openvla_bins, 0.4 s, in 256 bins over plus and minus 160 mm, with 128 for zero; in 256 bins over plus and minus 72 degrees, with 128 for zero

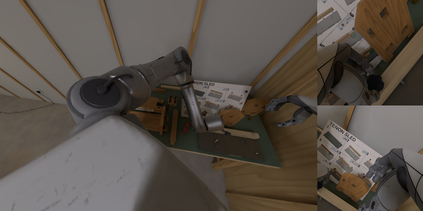R 480 43 437, -9 54 84, 9 -83 54, 55, tips 13 15 134, 25 87 135, 6 87 136, -12 87 131. L 338 137 731, 0 59 81, -50 70 -51, 24, tips 15 -30 133, 26 -73 136, 6 -67 133, -11 -45 61. Base. Head 50 54. Camera 1580, 0 -59 -81

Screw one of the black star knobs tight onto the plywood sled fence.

128 128 128 128 128 128 137 128 128 128 128 128 128 128 128 128 128 128 128 130 126 129 128 173 190 23 129 123 125 128 130 127 128 130 128 128 127 128 128 128 128 128 128
